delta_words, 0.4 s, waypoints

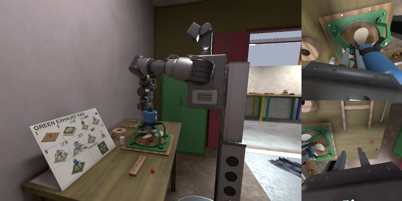R 12 157 1326, 0 100 0, 8 0 100, 36. L -41 296 1078, 8 99 -13, 77 -15 -62, 16. Base. Camera 459, 0 14 99, 100 0 0

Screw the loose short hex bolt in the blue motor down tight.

R right 0 L up 2 tipnear 5 ccw 54 tipleft 7 B500500500
